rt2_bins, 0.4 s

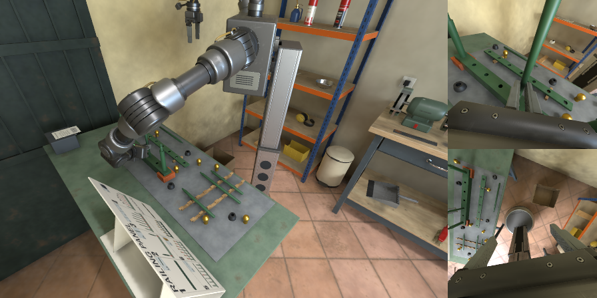R 361 -138 506, 0 0 -100, 0 -100 0, 110. L 445 320 117, -3 -90 -43, -100 4 0, 11. Base. Camera -37 1026 710, 14 -79 -60, -98 -21 6

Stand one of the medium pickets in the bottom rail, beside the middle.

0 128 128 128 128 128 128 0 128 128 120 128 128 128 255 128 128 128
